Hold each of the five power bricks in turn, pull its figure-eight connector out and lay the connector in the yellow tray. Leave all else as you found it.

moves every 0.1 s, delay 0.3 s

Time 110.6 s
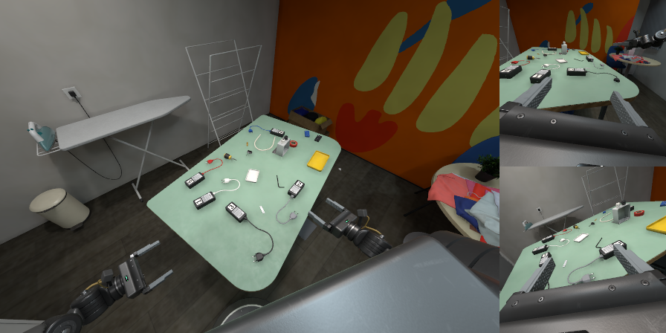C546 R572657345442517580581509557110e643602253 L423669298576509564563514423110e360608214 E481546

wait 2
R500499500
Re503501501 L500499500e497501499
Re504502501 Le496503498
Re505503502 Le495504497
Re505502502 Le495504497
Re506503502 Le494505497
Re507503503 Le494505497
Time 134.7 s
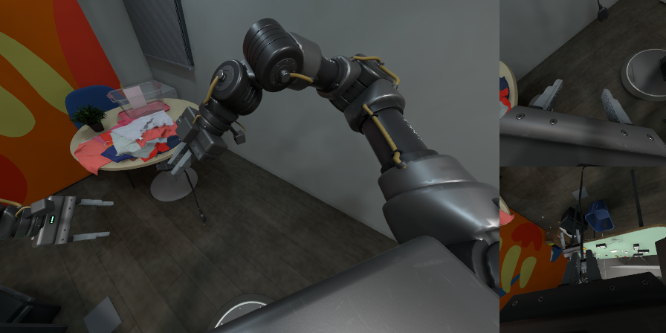C546 R457569314433569474556525421013e557538353 L397616307553573543514542410074e343548217 E481546

R499500499 L499500499 B537503577
B538503579
B540503582
B540503581
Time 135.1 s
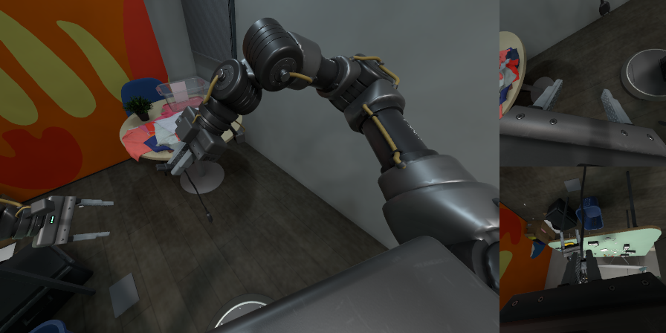C546 R457569314433569473557525422013e556537353 L397616307553573543514542410074e343548216 E481546

B540503584
B541504587
R499500499 B541504586
B542504585
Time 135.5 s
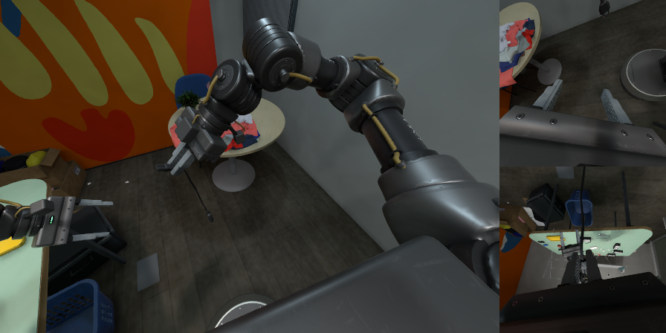C546 R457569314433569473557525422013e555537354 L397616307553573543514542410074e343548215 E481546

B542504584
B541504584
B541503583
B542504584
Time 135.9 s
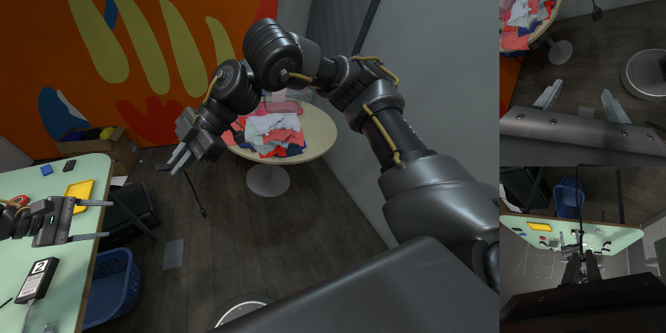C546 R457569314433569473557525422013e555538354 L397616307553573543514542410074e343548216 E481546

B540504583
B539503580
B539503577
B537503576
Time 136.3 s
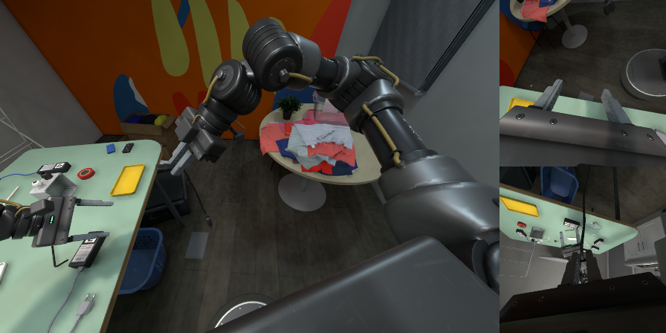C546 R457569314433569473557525422013e555538353 L397616307553573543514542410074e342548215 E481546

B535503573
B533503568
B532503565
B531503563
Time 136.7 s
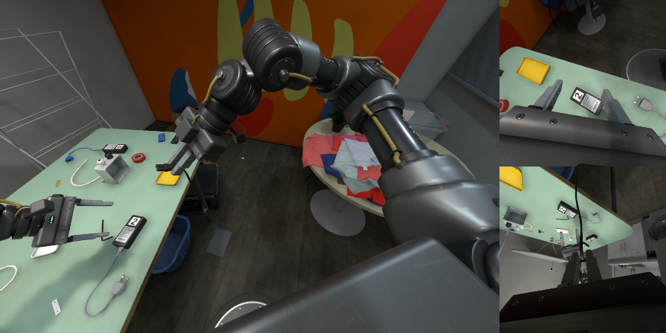C546 R457569314433569473557524422013e560538350 L397616307553573543514542410074e343548218 E481546

B529502558
B526502551
L502499500 B524502549
R502499499 B522502546
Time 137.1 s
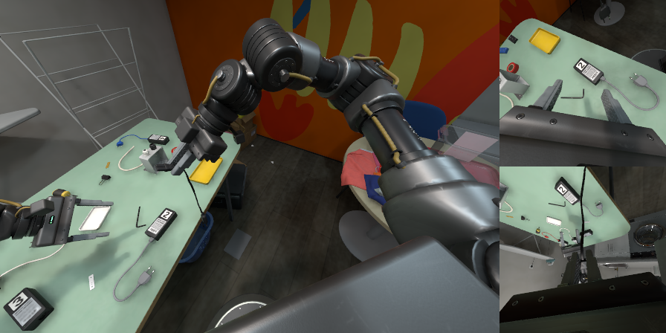C546 R457569314433569473557525422013e558538352 L397616307553573543514542410074e343548217 E481546

B520502540
B518502535
B515501529
B512501524
